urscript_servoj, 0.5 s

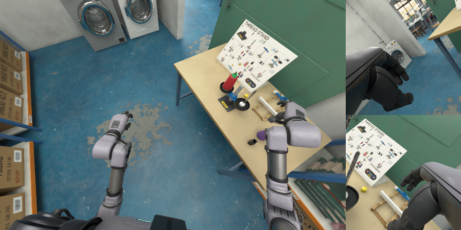R joints 7 34 118 2 -73 42, 537 -456 220, 36 -11 -92, 81 -45 37, 75, tips 15 2 124, 25 92 126, 5 92 125, -11 40 66, -27 38 59. L joints -22 2 137 -5 -53 5, 409 291 120, 43 5 -90, -90 -4 -43, 25, tips 15 -27 124, 22 -67 125, 5 -67 125, -11 -40 66, -27 -38 59. Torso joints 369. Base. Head 9 67. Camera 218 9 739, 39 6 -92, 16 -99 0
servoj([0.1264, 0.5912, 2.0665, 0.0419, -1.2781, 0.7400]) # right
rq_move(57) # right
set_thumb([0.015, 0.002, 0.124]) # right
set_index([0.025, 0.092, 0.126]) # right
set_middle([0.005, 0.092, 0.125]) # right
set_ring([-0.011, 0.040, 0.066]) # right
set_little([-0.027, 0.038, 0.059]) # right
servoj([-0.3839, 0.0409, 2.3920, -0.0810, -0.9253, 0.0902]) # left
rq_move(189) # left
set_thumb([0.015, -0.027, 0.124]) # left
set_index([0.022, -0.067, 0.125]) # left
set_middle([0.005, -0.067, 0.125]) # left
set_ring([-0.011, -0.040, 0.066]) # left
set_little([-0.027, -0.038, 0.059]) # left
set_torso([0.369])
set_base([0.000, 0.000, 0.0000])
set_head([0.1602, 1.1629])

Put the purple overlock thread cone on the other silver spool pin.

servoj([-0.1542, 0.9016, 2.1003, 0.0999, -1.1559, 1.0524]) # right
rq_move(50) # right
set_thumb([0.015, 0.001, 0.124]) # right
set_middle([0.005, 0.093, 0.125]) # right
set_little([-0.027, 0.037, 0.059]) # right
servoj([-0.3828, 0.0364, 2.3914, -0.0841, -0.9253, 0.0866]) # left
rq_move(190) # left
set_ring([-0.012, -0.041, 0.066]) # left
set_base([0.000, 0.000, -0.0001])
